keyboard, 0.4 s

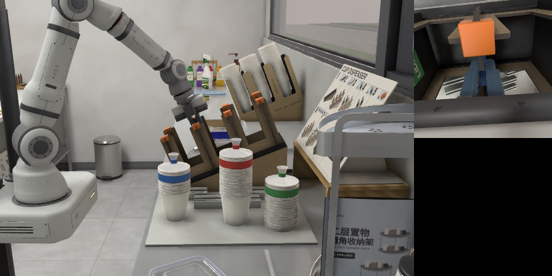R -23 388 1467, 38 92 0, 92 -38 0, 8. Camera 573, 0 26 96, 100 1 0

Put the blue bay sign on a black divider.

> d4 f10 w1 x8
